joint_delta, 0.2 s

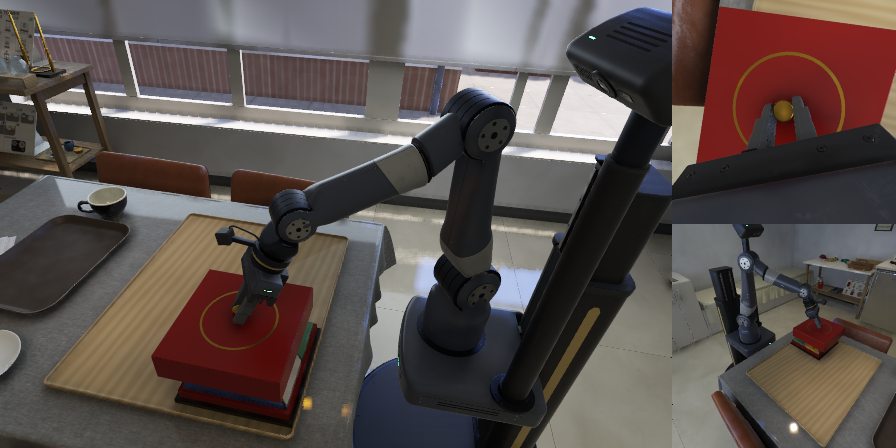R joints -28 16 92 -1 44 2, 492 224 910, 42 20 -89, 44 -90 0, 23. Torso joints 327. Base. Camera 246 721 1496, 12 -80 -58, -98 -18 4

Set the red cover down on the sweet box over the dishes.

R489482529494491514477 B500500500
